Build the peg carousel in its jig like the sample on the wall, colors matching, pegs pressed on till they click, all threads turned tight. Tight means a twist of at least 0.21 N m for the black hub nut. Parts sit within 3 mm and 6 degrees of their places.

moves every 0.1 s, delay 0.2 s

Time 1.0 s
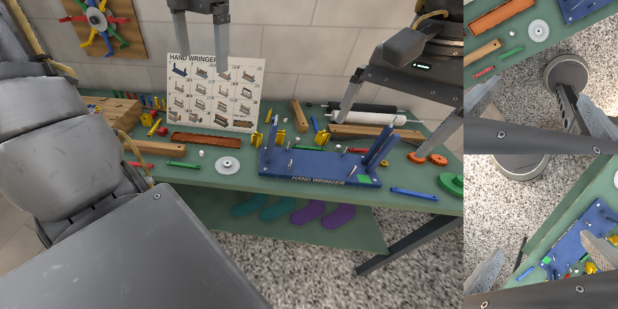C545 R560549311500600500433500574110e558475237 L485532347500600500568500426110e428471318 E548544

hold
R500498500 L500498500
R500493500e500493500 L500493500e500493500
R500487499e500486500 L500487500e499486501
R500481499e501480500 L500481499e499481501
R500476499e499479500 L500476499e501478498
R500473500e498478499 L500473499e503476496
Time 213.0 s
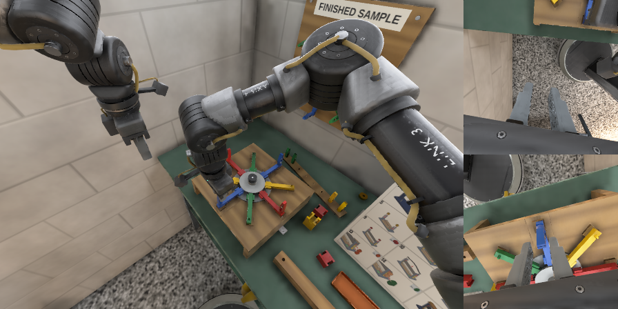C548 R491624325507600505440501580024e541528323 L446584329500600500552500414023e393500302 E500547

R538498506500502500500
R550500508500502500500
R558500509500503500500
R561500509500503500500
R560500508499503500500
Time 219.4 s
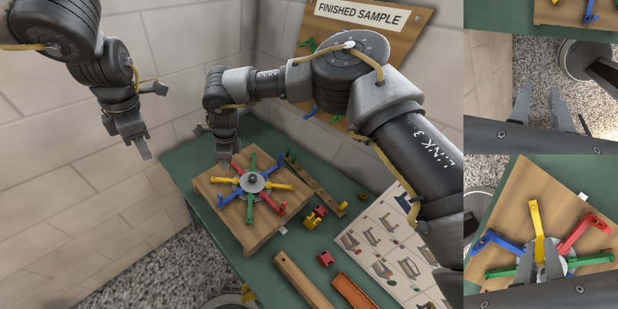C548 R490625351500600499512501599011e541535325 L446585329500600500552500414023e393500302 E500547

R491510502
R498509501
R500508500
R500504500
R500502500
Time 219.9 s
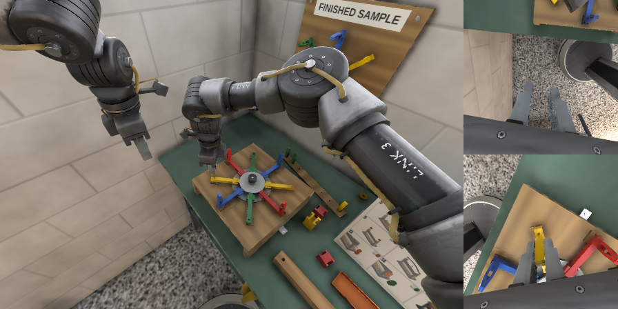C548 R483630351500600500515500599011e533539323 L446585329500600500552500414023e392500302 E500547

hold
hold
hold
hold
hold
R500501498
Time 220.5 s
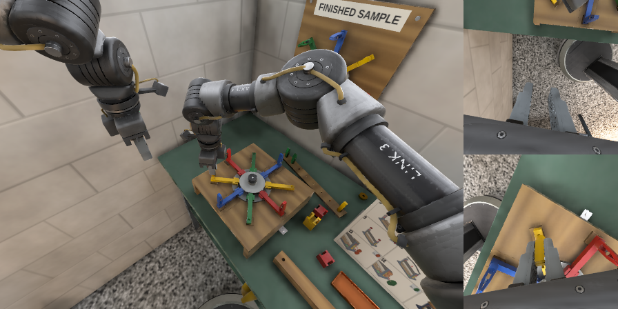C548 R483631351500600500515500599011e533540323 L446585329500600500552500414023e392500302 E500547

R499503497500499500500
R499504498
R500505499
R501506500
R500506500
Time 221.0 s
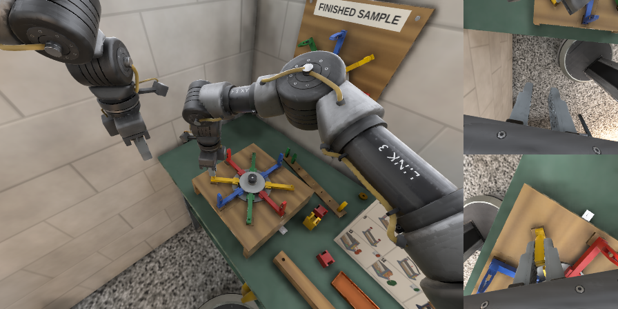C548 R483633351500600500514500599011e533541323 L446585329500600500552500414023e392500302 E500547

R500506500
R500507500
R500508500
R500510500
R500511500
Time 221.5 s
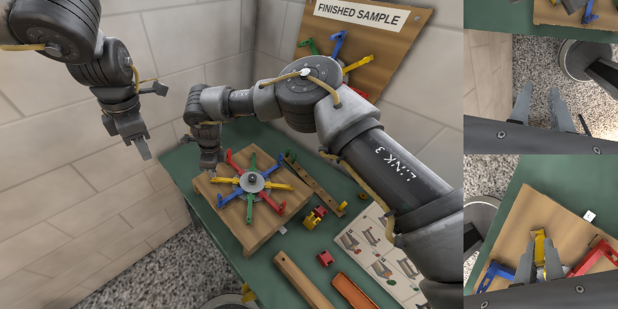C548 R483635351500600500514499599011e533542324 L446585329500600500552500414023e392500302 E500547

R500512500
R500513500
R500514500
hold
hold
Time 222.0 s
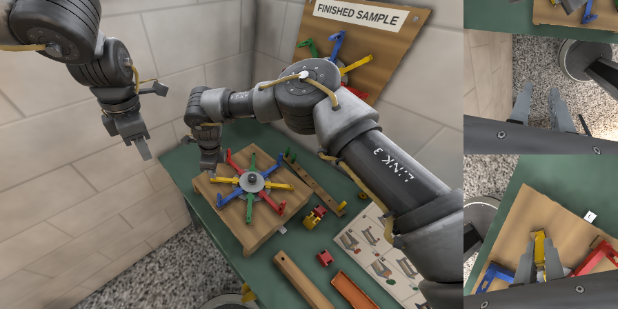C547 R483636352500600501514499599011e533543324 L446585330500600500552500414023e392500303 E500547

R501507500
R501502500
R501500500
R501500500500500500513
R501500499500500500500
R500500499
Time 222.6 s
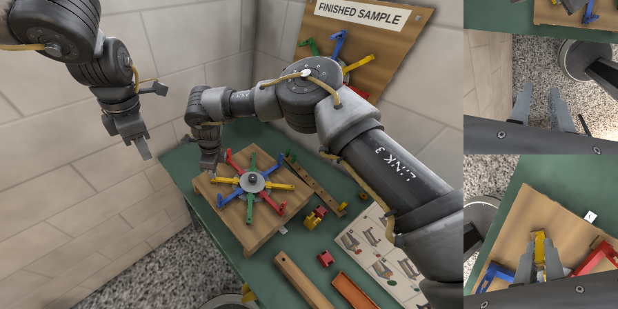C548 R483635350500600500514500599011e534542323 L446585329500600500552500414023e393500301 E500547

hold
R500499500
R500493500
R500484500
R500472500
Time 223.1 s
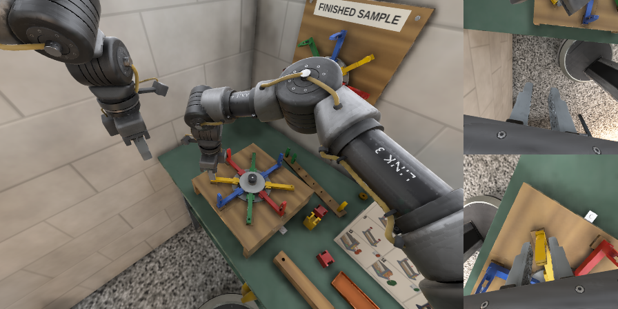C548 R483635350500600500514500599024e534542323 L446585329500600500552500414023e393500302 E500547

R501465499499500500500
R504471500499498500500
R507482502499497499500
R508492503500497499500
R507497502500497500500
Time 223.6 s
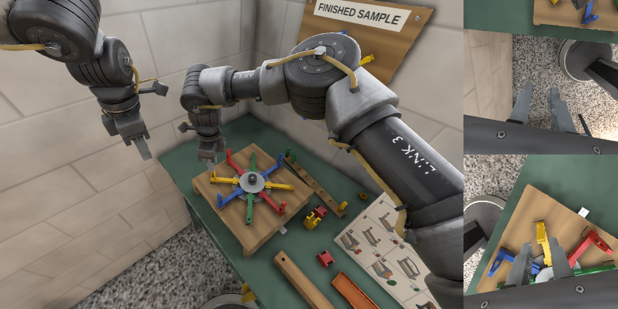C548 R484621351500600499512501599024e536532323 L446585329500600500552500414023e392500302 E500547

R504500501
hold
hold
hold
hold
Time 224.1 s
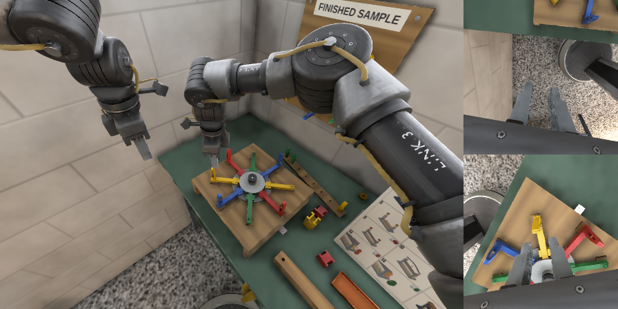C548 R486620352500600499509501600024e537531323 L446585329500600500552500414023e392500302 E500547

B500500499
B504500490
B510500473
R502501502 B517499455
R504502504 L504501505 B522499443
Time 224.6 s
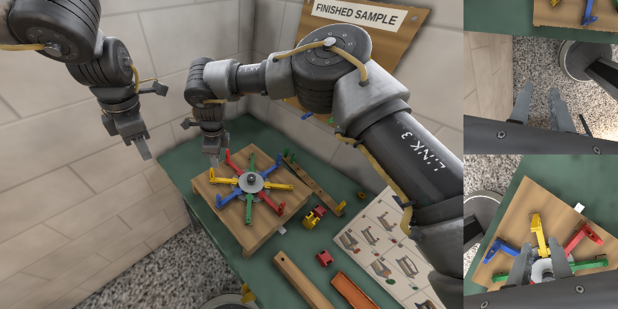C547 R486619352501600499509500600024e538531324 L446585330500600500552500414023e393500303 E500547

B523499439
B522499441
L500499497 B519499450
B513499465
L498499496 B506500484
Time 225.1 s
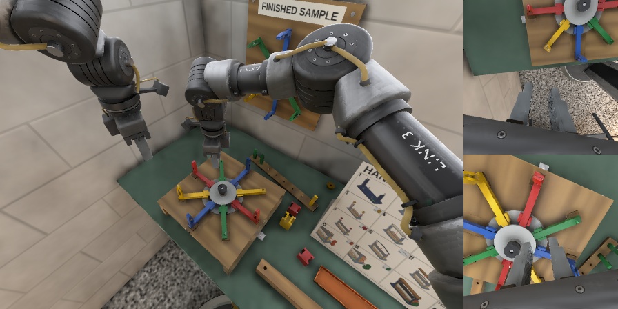C548 R486620351500600499509501600024e537531322 L446585329500600500552500414023e392500301 E500547

B501500489
R497499498 L497499497 B499500478
R499499499 B499500458
R504500501 L504500501 B499500445
B499500438
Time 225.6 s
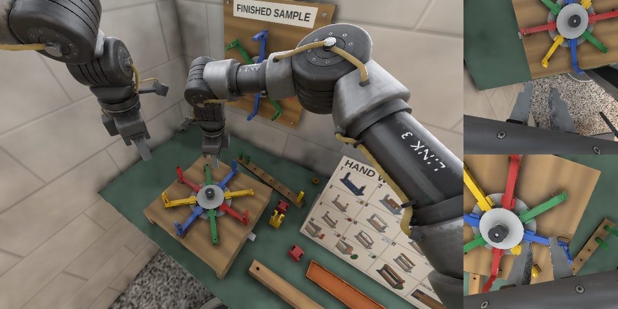C548 R487620352501600499509501600024e539531323 L446585329501600500552500414023e394500302 E500547

B499500440
B499500449
B499500463
B500500482
R497500499 L497500499
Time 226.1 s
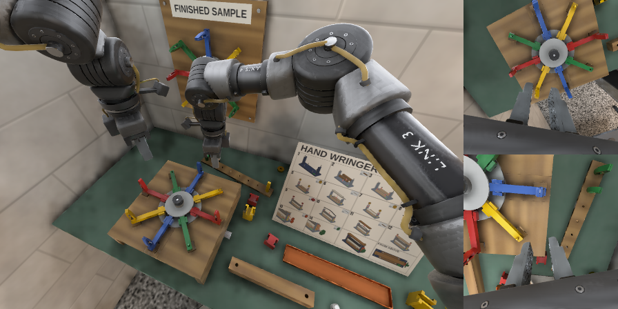C548 R486620352500600499509501600024e537531323 L446585329500600500552500414023e392500302 E500547

hold
hold
hold
L501499499
hold
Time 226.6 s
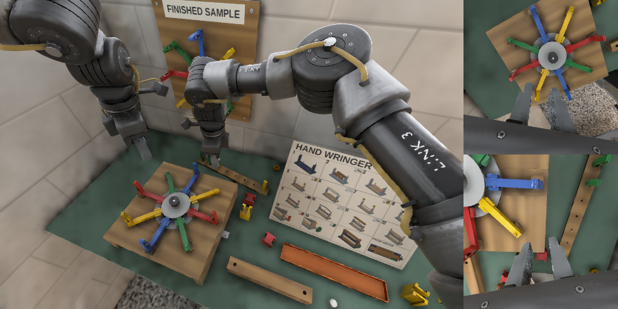C548 R486620351500600499509501600024e538531323 L446585329500600500552500414023e393500302 E500547

hold
hold
R507499500500502500500 L503499507500499500500
R517498501500505500500 L508499516500496500500
R533498502500509499500 L516505531500489500500
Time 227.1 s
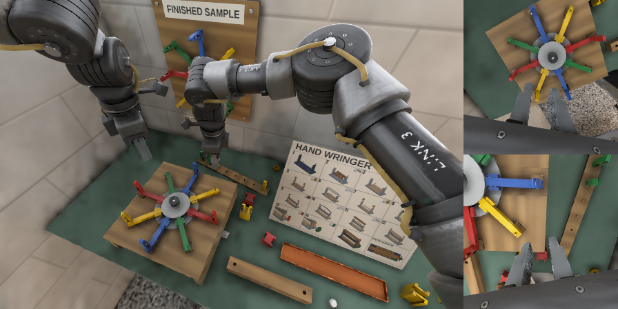C548 R488620351501600499510501599024e539531323 L447585330500600500552500415023e394500302 E500547

R546500503500513497500e536493506 L523513544501481499500
R556507503499515495500e537492504 L525527551503476497500
R561515503499517494500 L525539553504475496500
R557527502499517496500 L522547551504478497500
R550538502499515498500 L520549548504482498500e532537526
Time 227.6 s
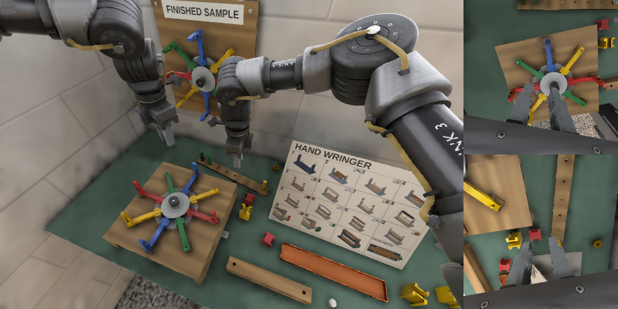C548 R508621353505600498530500595024e552528326 L455592350502600502575500433023e403505311 E500547

R541545501499511499500 L519552544503488499500e534539523
R530544501500508499500 L517554540502492499500e535542520
R517533500500505500500e512527502 L513558533502494499500e531544516
R505519500e504518501 L509559526502496500500
R500507500 L509553520501502500500
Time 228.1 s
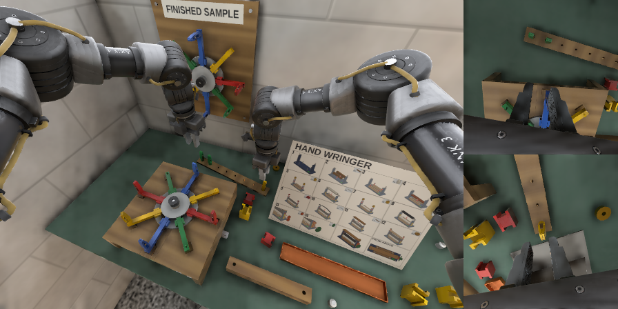C548 R531643353508600495551500586024e571544328 L466623375504600507589500455023e425531326 E500547

R499502499 L511546516501507500500
L509532510501507500500
L505522505501504500500
L501511502
hold
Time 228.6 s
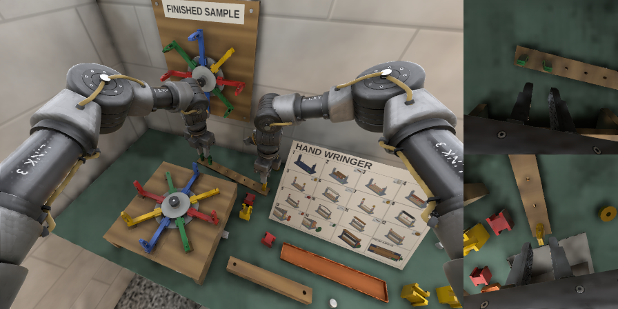C548 R531645353507600496551500586024e571546329 L470644382504600507586500449023e437549329 E500547

hold
hold
hold
hold
hold
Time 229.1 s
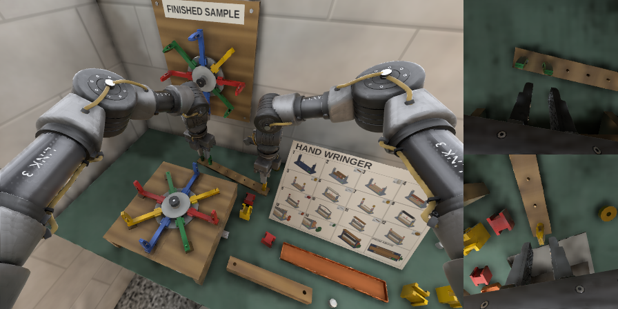C548 R531645353507600496551500586024e571546329 L471645382504600508586500449023e437549329 E500547

L501500499
hold
hold
L500500500
hold
L501501500
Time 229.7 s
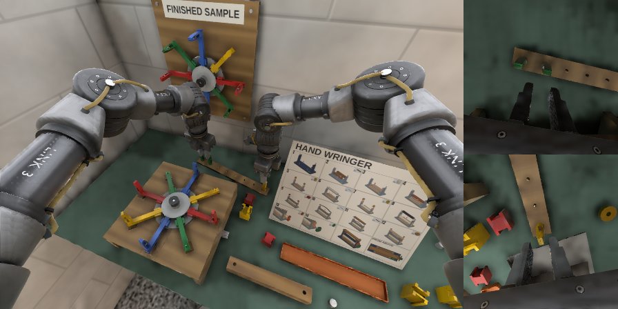C548 R531645353507600496551500586024e571546329 L471645382504600508586500449023e437549329 E500547

L502502500500501500500
L503504500
L504504501
L505509503
L506518507
L506523510e524530496
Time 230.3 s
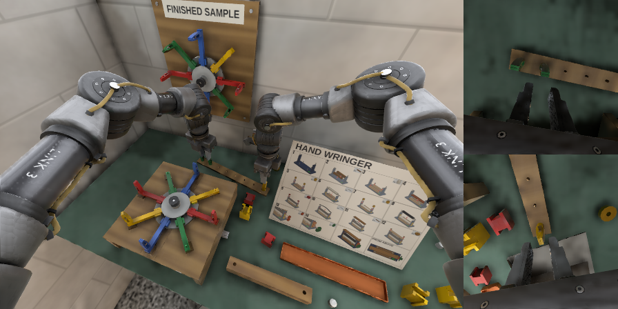C548 R531645353507600496551500586024e571546329 L472647383504600508586500448023e440552329 E500547

L505522510e526533494
L505517507
L503511504
L501505501
L500502500
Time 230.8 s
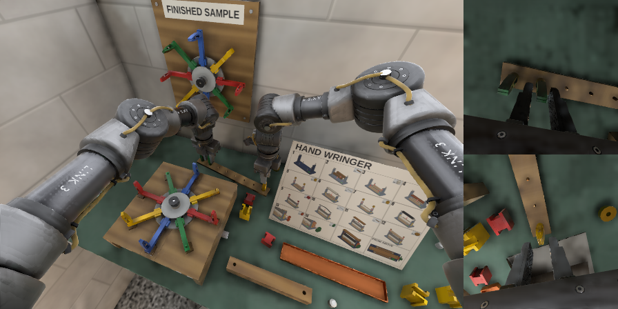C548 R531646353507600495551500586024e571546328 L475657387504600507586500448023e452566326 E500547

hold
hold
hold
L500500500500500500476
hold
hold
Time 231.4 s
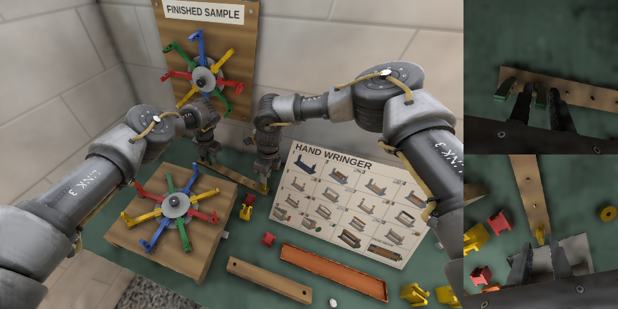C548 R531646353507600495551500586024e571546329 L475658387504600508586500448023e453566326 E500547

hold
hold
hold
L499496499
L499488498500499500500
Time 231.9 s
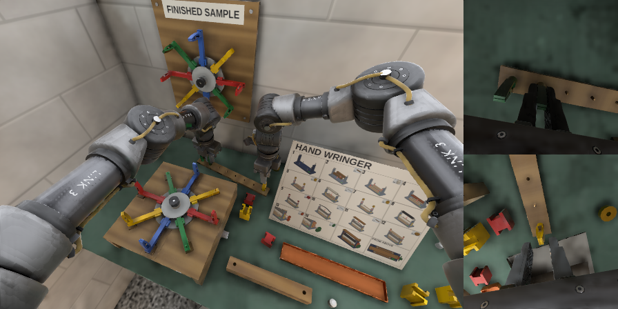C548 R531645353507600496551500586024e571546329 L475659387504600507586500448011e453566326 E500547

L495475492500497500500
L491460484500495500500
L486449482500496499500
L483445485
L482453489499501500500e469462497
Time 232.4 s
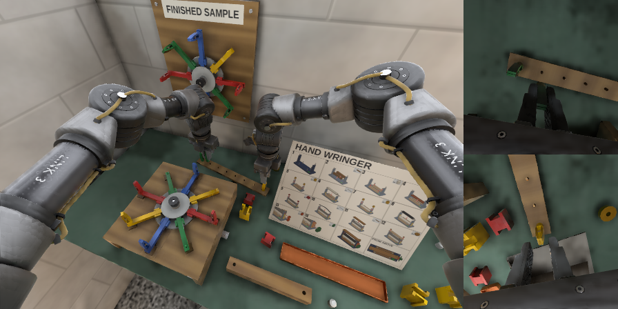C548 R531646353507600495551500586024e571546329 L472643382504600509588501453011e436552329 E500547

L483467490499502500500
L485481489499503500500
L484492489499505500500
L483499487499514500500
L483500486500529500500
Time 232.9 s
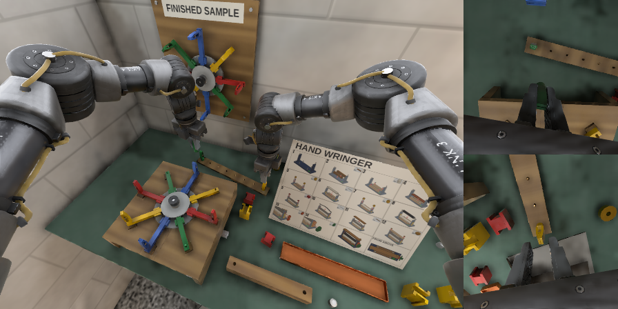C548 R531645353507600495551500586024e571545329 L463626376505600508586500449011e421538327 E500547

L485500486500542500500
L485500485500550500500e485486495
L486500486500553500500
L485499486500553500500
L485500485500554500500
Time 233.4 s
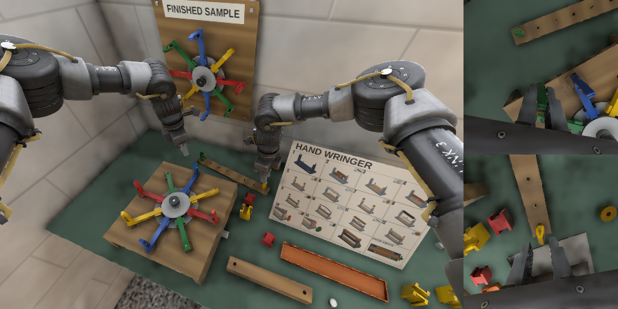C548 R531645353507600496551500586024e571546329 L455627369509600502527500404011e411533324 E500547

L484500485500554500500e492493496
L484500486500553500500e490497496
L484500485500553501500e492498497
L484500486500549501500e491500497
L484500486500541500500e489499496
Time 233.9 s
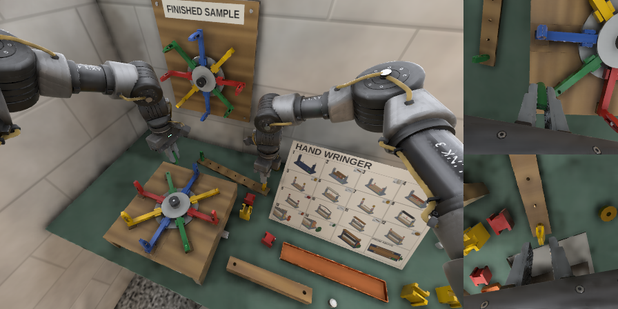C548 R531645353507600495551500586024e571546329 L446627361507600494434500425011e406530322 E500547

L486501488500529500500
L490502492500515500500
L495505496e494506499
L499507499500501500500e495512501
L500507500
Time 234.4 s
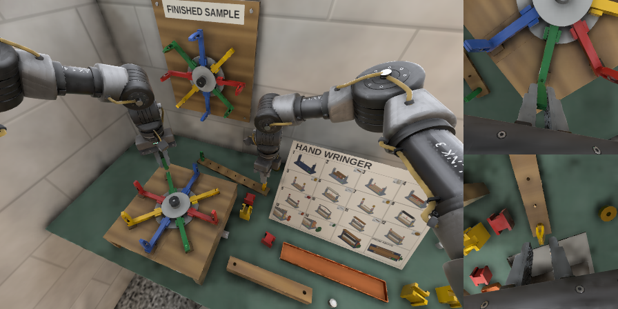C548 R531645353507600496551500586024e571546329 L440628356503600492408500461011e401530321 E500547

L500505500
hold
hold
hold
L500501499
L499502499500499500500
